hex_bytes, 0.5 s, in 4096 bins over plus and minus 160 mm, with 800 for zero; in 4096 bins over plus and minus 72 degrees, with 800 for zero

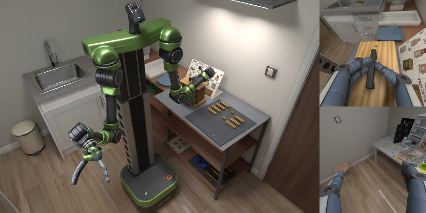R -341 873 574, 3 50 -86, -100 0 -3, 126, tips 0 -75 146, 12 74 147, -12 74 147. L 267 1094 1740, -66 61 44, 66 20 72, 5, tips 0 11 144, 12 -11 145, -12 -12 146. Base. Camera 1331, -2 63 78, 100 4 0

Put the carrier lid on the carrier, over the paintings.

80080080080080080000080080080080080080080080080079E819839809813804FFF800800800800800800800800800800800800
